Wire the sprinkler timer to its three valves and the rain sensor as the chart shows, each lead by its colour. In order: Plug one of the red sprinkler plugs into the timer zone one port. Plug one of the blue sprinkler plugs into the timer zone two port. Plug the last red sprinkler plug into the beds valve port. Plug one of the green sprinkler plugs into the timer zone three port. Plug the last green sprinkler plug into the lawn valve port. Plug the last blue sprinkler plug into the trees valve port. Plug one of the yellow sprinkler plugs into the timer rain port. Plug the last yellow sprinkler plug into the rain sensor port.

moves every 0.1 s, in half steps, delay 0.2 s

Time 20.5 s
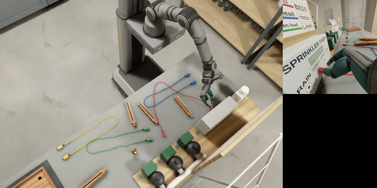C564 R609814391551555434421499439012t514523604i513557605m505537554e565730475

R452490553502454501500m500500505
R454494551502454501500
R456496552502454501500
R457498550502452501500
R457500550502452501500m500500501
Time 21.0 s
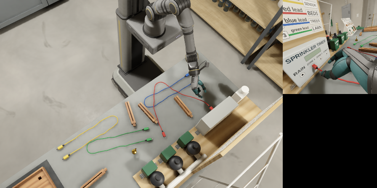C564 R599810403570556455446499416019t513518605i512562605m505536562e552719480

R457502550501452502500
R459504551499452502500
R459506551499452502500
R459508549500452500500
R459510549500454500500
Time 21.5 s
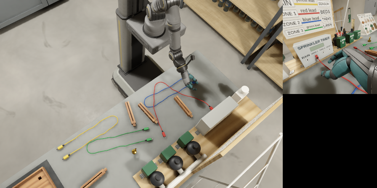C564 R590810416580557482478499402019t513518605i512562605m505536562e541716480

R459512549500454500500
R459514549502452501500
R459516549502452501500
R462518547500452500500
R467524543499454502500
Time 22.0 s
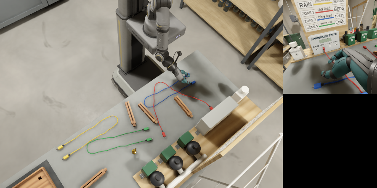C564 R581813428581558510513500401019t513518605i512562605m505536562e533716478

R475532537499454502500
R488542528500458500500
R499550518500464500500
R507546510500472500500
R509538505500480500500
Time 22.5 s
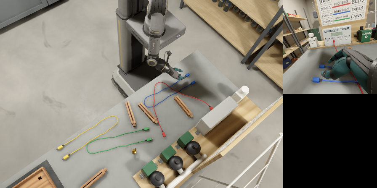C564 R575819438573558536545500410019t513518605i512562605m505536562e529723470

R508522502500488500500
R504512499500494500500
hold
hold
hold
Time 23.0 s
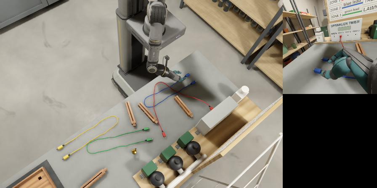C564 R576826439568558545555500417019t513518605i512562605m505536562e530728466

R516512509500498500500
R532526519500496500500
R539534524500494500500
R533532522t499504500i500497500
R526528518t499506500i500495500
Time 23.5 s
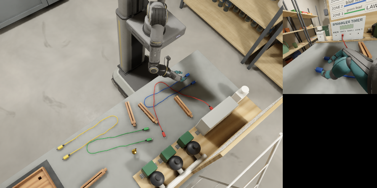C564 R581829441567558546557500418019t513518605i512562605m505536562e531730464

R523524515t500506500i500495500
R514516510t500506500i500495500
Rt500506500i500495500
Rt500506500i500495500
Rt500506500i501495500
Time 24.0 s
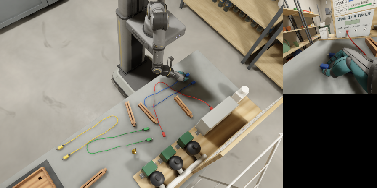C564 R585834444567558547558500418007t513526605i513555605m505536562e533733461

R501500498500498500500t500506500i501494500
Rt500504499i500496499
Rt501509496i501491497m500500498
R500494500500502500500t501514494i502487495m500500497
R503470503500512500500t501515494i502487495
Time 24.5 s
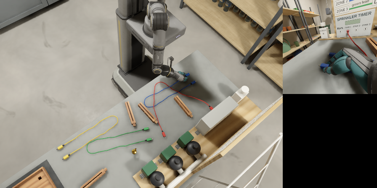C564 R585834444566558547558500419002t513529605i513552606m505536562e533734461

R507442506500522500500i502486495m500500497
R511424499500532500500m500500497
R512422489500538500500
R511436470500544500500t502514495m500500497
R509450455500544500500
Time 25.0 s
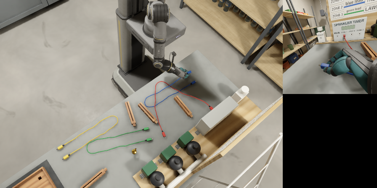C564 R586823444573558536544500410001t512530604i513552605m506537558e533723470

R507464446500544500500
R507468440500544500500m500500498
R507474440500546500500
R507476438500546500500
R507480438500546500500m500501498
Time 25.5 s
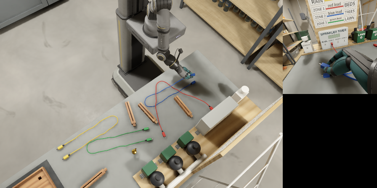C564 R588814432581559510512500401001t513530604i513552605m506537554e535716479

R506484435498546499500
R506488435498544499500
R506492435500544500500
R507498433500546500500
R506502435500546500500
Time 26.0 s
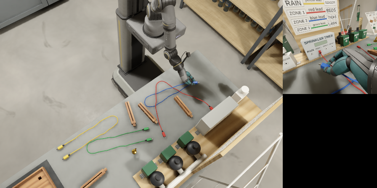C564 R589811417580558482479500402002t513530604i513552605m506538553e540715481

R506508435500546500500
R505510433499546502500
R505514431499546502500
R507514431499544502500
R513518433499542502500
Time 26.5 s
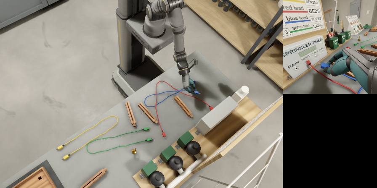C564 R590812402569558457447500415002t513530604i513552605m506538553e548719477

R520522437500538500500
R532530440498536501500e549556468
R536536446498532501500e547562466
R535534456499526502500
R528526468500518500500
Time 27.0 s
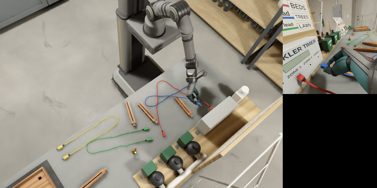C564 R594817388554558439425500433002t513530604i513552605m506538553e559730471

R518516480500510500500
hold
R502502494500502500500
hold
hold
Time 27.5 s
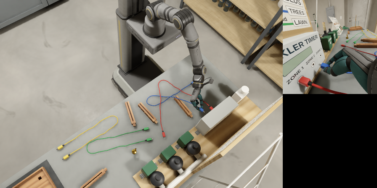C564 R598821383549558435420500440002t513530604i513552605m506538553e563736468

hold
R504498495505500504500
R507498490510500507500
R513496485513500512500
R513498485513500512500
R513498485513500512500
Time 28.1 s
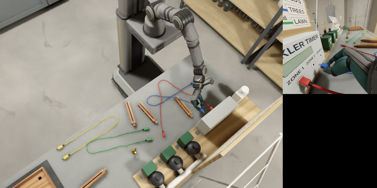C564 R599821382547562437420500440002t513530604i513552605m506538553e563736468

R510498486514500510500
R510498488512500508500
R507498490509500507500
R507498491
R505498491
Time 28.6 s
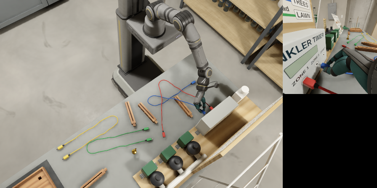C564 R601821379542571443420499440002t513530604i513552605m506538553e563738467

R504496493
R504496493
R504494495
hold
hold
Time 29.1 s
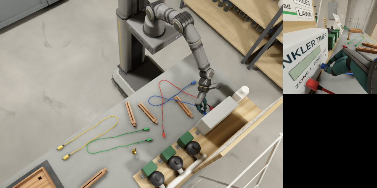C564 R602821378541572444420499440000t513533604i513551605m506538552e564739466

R502500499t502511496i502486495
hold
hold
hold
hold
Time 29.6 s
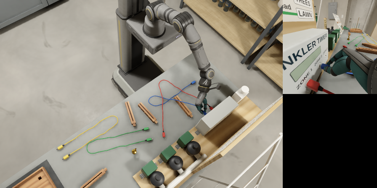C564 R602821378540572444420499440000t513532604i513550605m506538552e564739466

hold
hold
R508498494500506500500
R513498491500514500500t502517493i504481492
R520498489500518500500t503521491i505477489
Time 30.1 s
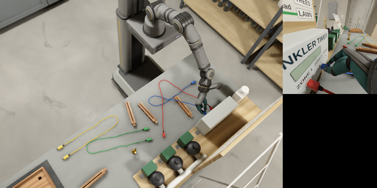C564 R602821378540572444420499440000t513532604i513550605m506538552e564739466

R520500489501520498500
R522500488501518498500
R522502488501516498500
hold
Rt507522490
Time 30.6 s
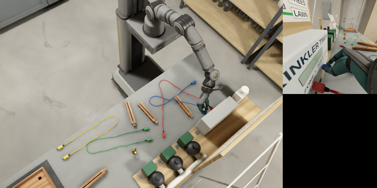C564 R604820376532573439412499452000t509533603i513551605m506538552e567745465

hold
hold
hold
R511506491
R512508489
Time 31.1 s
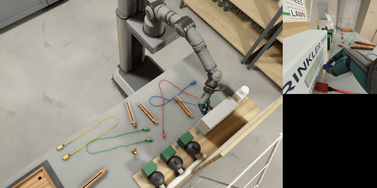C564 R605820376530573438411499455000t506534603i513553605m506538552e567746465

R510508488
R509508490
hold
hold
hold
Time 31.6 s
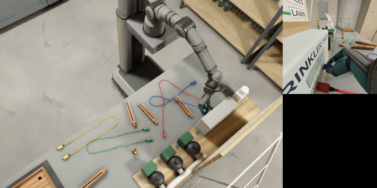C564 R605820375531573438411499455000t506534603i513553605m506538552e568747465

R504504495
R500502500
R497500503
R495500505
R495500505
hold
